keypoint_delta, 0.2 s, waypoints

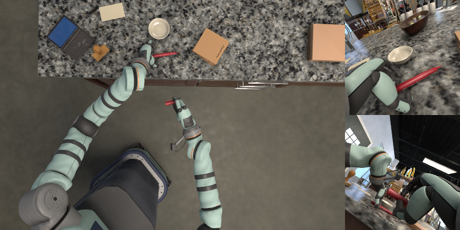R 22 858 57, -43 50 75, -3 -84 55, 3, tips 14 26 90, 16 47 92, 6 38 52. L -41 927 234, 42 90 11, 18 3 -98, 25, tips 14 -12 90, 14 -63 92, 6 -37 62. Camera 927, 2 100 0, 100 -2 0

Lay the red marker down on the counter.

R500500500500496502500504497t502509496i501492495m500500501 L500491498502500496500499505t499501500i500500500m500500500
